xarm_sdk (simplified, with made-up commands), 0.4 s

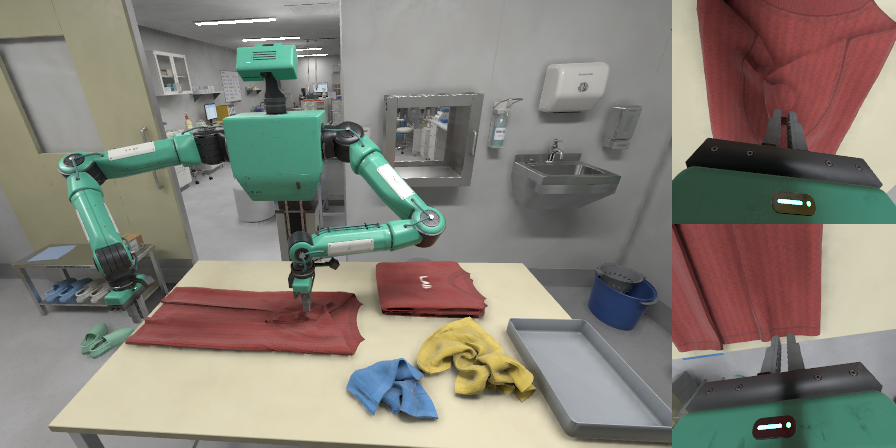R 489 -381 55, -2 1 -100, 100 1 -2, 10. L 429 127 62, -2 1 -100, 100 0 -2, 10. Base. Camera 1165 294 679, -90 -8 -42, -8 100 -4
right.set_servo_cartesian([488.6, -381.3, 55.1, -178.6, -0.5, 90.4])
right.set_gripper_position(76)
left.set_servo_cartesian([429.3, 127.2, 62.5, -178.8, -0.3, 90.2])
left.set_gripper_position(78)
base.move(0.0, 0.0, 0.0)

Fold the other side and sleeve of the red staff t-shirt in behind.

right.set_servo_cartesian([501.0, -380.5, 54.2, -177.7, -0.1, 90.4])
right.set_gripper_position(77)
left.set_servo_cartesian([450.4, 126.9, 62.5, -177.8, -0.4, 89.8])
base.move(-0.1, 0.0, 0.0)
